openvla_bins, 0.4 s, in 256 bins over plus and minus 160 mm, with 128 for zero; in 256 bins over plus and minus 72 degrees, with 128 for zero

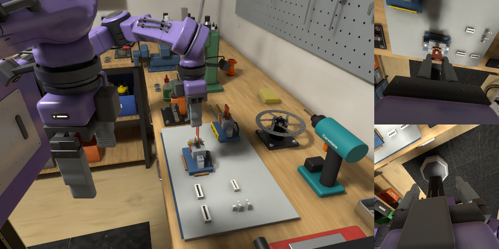R -132 54 366, 1 83 55, -1 55 -83, 94. L 20 -16 674, 6 83 56, 20 54 -82, 27. Base. Camera 527, -1 -83 -55

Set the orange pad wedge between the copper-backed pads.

128 128 128 128 128 128 255 127 142 138 128 128 128 50 128 128 128
